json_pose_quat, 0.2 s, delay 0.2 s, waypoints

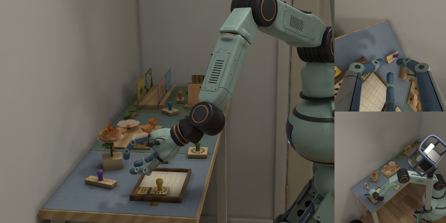R 501 480 896, 83 -2 -55, 27 -85 45, 34, tips 0 -25 147, 22 12 147, -22 12 147. Base. Camera 116 1807 1502, 20 -93 -32, -98 -19 -4
{"arm": {"position": [0.501, 0.480, 0.896], "rotation": [0.140, 0.848, 0.237, 0.453], "gripper": 0.034, "thumb": [0.000, -0.025, 0.147], "index": [0.022, 0.012, 0.147], "middle": [-0.022, 0.012, 0.147]}, "base": [0.000, 0.000, 0.000]}

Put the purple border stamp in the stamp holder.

{"arm": {"position": [0.575, 0.467, 0.886], "rotation": [0.161, 0.867, 0.185, 0.433], "thumb": [0.000, -0.024, 0.146], "index": [0.021, 0.012, 0.147], "middle": [-0.021, 0.013, 0.147]}}
